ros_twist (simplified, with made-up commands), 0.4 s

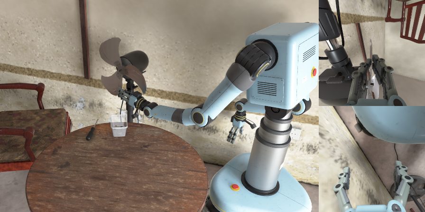R 267 -197 304, 0 0 -100, 0 100 0, 104. L 767 279 605, 99 2 11, -4 99 16, 2. Camera -403 1358 1463, 55 -66 -51, -75 -66 5

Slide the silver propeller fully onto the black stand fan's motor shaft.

right_twist: {linear: {x: 0.001, y: 0.002, z: 0.002}, angular: {x: 0.00, y: 0.00, z: 0.01}}
right_gripper: {position: 0.104}
left_twist: {linear: {x: -0.004, y: 0.015, z: -0.002}, angular: {x: -0.02, y: 0.00, z: 0.00}}
left_gripper: {position: 0.000}
